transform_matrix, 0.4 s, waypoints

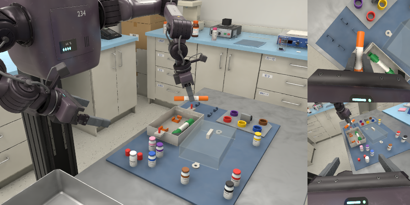R 351 -142 1073, 19 84 -51, 95 -28 -11, 110. L 403 338 956, 24 18 -95, 59 -80 0, 19. Base. Camera 868 -600 1420, -52 74 -43, 82 57 0
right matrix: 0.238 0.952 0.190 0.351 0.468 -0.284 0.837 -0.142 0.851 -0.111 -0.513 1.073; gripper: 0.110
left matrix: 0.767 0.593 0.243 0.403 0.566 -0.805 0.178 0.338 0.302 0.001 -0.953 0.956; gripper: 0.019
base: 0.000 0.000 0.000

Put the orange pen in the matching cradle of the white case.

right matrix: 0.237 0.953 0.191 0.351 0.467 -0.284 0.837 -0.143 0.852 -0.109 -0.512 1.072
left matrix: 0.460 0.877 0.141 0.387 0.838 -0.481 0.259 0.277 0.295 -0.001 -0.956 0.953; gripper: 0.014
